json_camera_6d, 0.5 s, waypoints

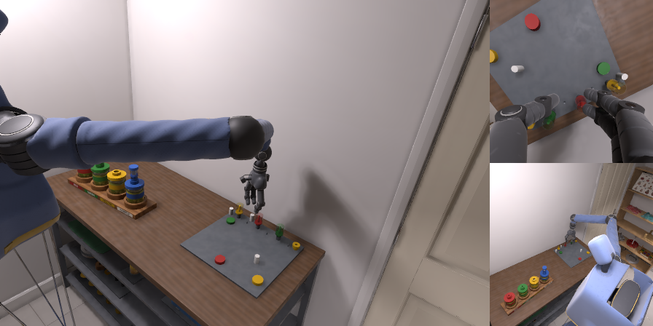R 41 188 1394, -12 88 45, -35 -46 81, 42, tips 0 -33 177, 15 31 178, -15 32 178. Base. Camera 951, 10 -89 -44
{"arm": {"position": [0.041, 0.188, 1.394], "rotation": [-0.929, 0.059, -0.365, -0.349, -0.464, 0.814], "gripper": 0.042, "thumb": [0.000, -0.033, 0.177], "index": [0.015, 0.031, 0.178], "middle": [-0.015, 0.032, 0.178]}, "base": [0.000, 0.000, 0.000]}

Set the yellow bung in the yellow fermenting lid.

{"arm": {"position": [0.217, 0.281, 1.367], "rotation": [-0.968, 0.014, -0.250, -0.228, -0.463, 0.856], "gripper": 0.042, "thumb": [0.000, -0.033, 0.177], "index": [0.015, 0.032, 0.178], "middle": [-0.015, 0.032, 0.178]}, "base": [0.000, 0.000, 0.000]}
